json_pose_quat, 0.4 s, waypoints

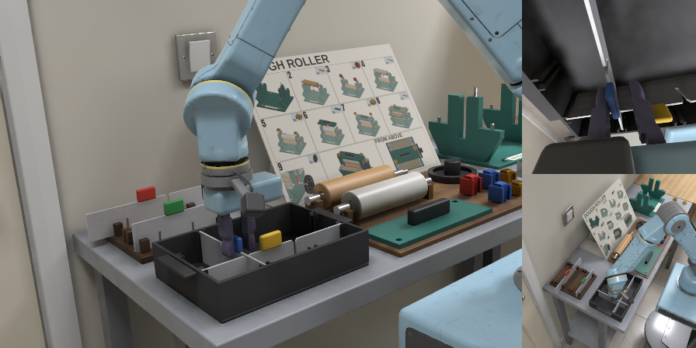R 382 315 919, 0 0 -100, -3 -100 0, 22. Camera -269 733 1231, 78 -57 -27, -60 -80 -6
{"arm": {"position": [0.382, 0.315, 0.919], "rotation": [0.001, 1.000, -0.015, 0.002], "gripper": 0.022}}

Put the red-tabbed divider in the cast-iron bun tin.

{"arm": {"position": [0.389, 0.316, 0.962], "rotation": [0.001, 0.999, -0.034, 0.000]}}
